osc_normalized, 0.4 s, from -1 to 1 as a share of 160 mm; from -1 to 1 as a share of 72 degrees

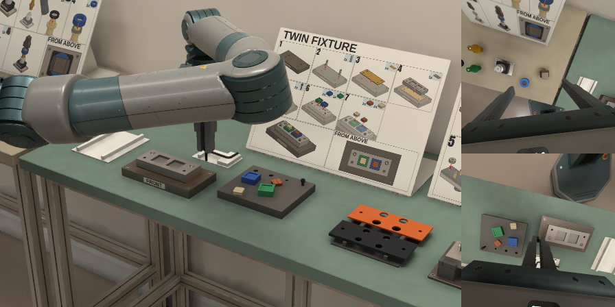R 337 -510 103, -1 0 -100, 35 94 0, 9. L 672 37 283, 0 0 -100, 0 -100 0, 128. Camera -1098 -820 817, 88 16 -45, 17 -98 -1

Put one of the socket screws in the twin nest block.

[-0.036, 0.202, -0.072, -0.001, -0.001, 0.218, 1.00, 0.000, 0.000, 0.000, 0.000, 0.000, 0.000, -1.00]
